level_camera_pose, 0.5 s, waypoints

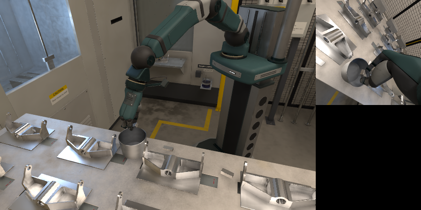R -108 443 558, -10 96 25, -40 19 -89, 8, tips 15 25 125, 17 52 125, 6 44 67. Camera 1453, -2 54 84, 100 4 0
R473611390490596525460519411008t500500500i500500500m500500500

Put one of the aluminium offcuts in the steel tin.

R472612390490596525458519411000t501505499i501495498m500500501
